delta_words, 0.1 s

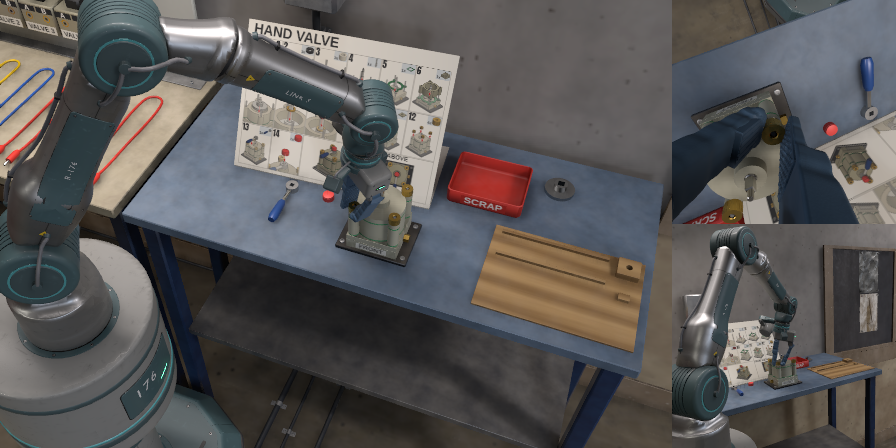R 20 944 896, -11 98 17, -53 -21 82, 19. Base. Camera 1055, -1 75 67, 100 1 0

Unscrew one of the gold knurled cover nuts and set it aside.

R left 3 near 1 ccw 29 close 19 B500500500
